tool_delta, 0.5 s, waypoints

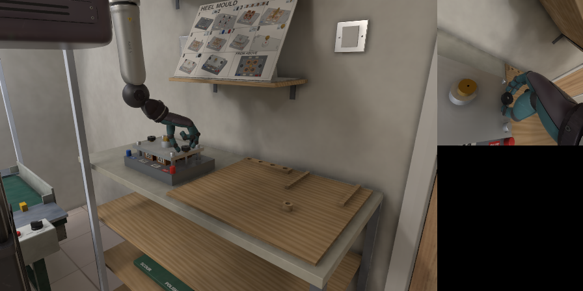R -116 276 902, 16 98 8, 87 -18 45, 34, tips 15 22 124, 24 71 126, 6 71 125, -10 40 66, -22 39 59. Base. Camera 380, 0 29 96, 100 1 0

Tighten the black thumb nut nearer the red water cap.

R500500500500498508476t502524494i499487497m500485496r500501498l501500498 B500500500
